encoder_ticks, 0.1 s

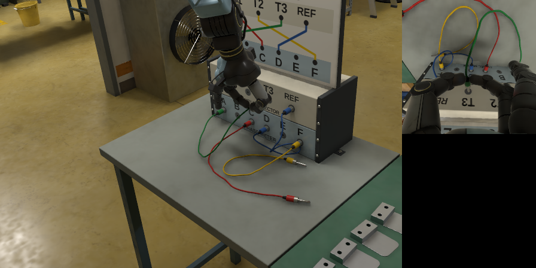R joints 33 77 33 84 -75 23 -57, 842 -126 153, 28 4 -96, -15 99 0, 6, tips 0 -19 160, 30 95 176, 0 11 161, -30 95 176. Torso joints 936. Camera 190 -979 735, 43 74 -52, 83 -55 -10
2427,2926,2425,3009,1192,2310,1403,6,0,-19,160,30,95,176,0,11,161,-30,95,176,936

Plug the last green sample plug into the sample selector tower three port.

2425,2940,2421,2996,1192,2301,1394,0,0,-6,152,30,95,176,0,-8,149,-30,95,176,937
